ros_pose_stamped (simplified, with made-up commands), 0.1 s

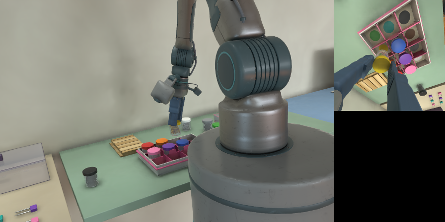R 493 -62 123, 9 22 -97, -63 76 12, 39. Base. Camera -435 483 482, 84 -47 -28, -51 -85 -10
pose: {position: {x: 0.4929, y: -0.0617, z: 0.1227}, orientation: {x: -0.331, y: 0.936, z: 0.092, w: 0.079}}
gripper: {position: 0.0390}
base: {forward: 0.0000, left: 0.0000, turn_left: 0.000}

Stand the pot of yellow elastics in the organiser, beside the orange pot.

pose: {position: {x: 0.4927, y: -0.0612, z: 0.1167}, orientation: {x: -0.332, y: 0.936, z: 0.092, w: 0.080}}
gripper: {position: 0.0340}
base: {forward: 0.0000, left: 0.0001, turn_left: 0.000}
